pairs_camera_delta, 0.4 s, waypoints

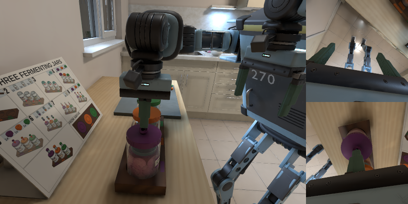R -22 50 419, -6 91 41, -100 -6 0, 0. L 259 -5 411, -5 91 41, -37 -40 84, 110. Base. Camera 396, 5 -91 -41

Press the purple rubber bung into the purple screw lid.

R: position x=+0 y=+15 z=+6 rotation rx=+0.0 ry=+0.0 rz=+0.1 grip=+1
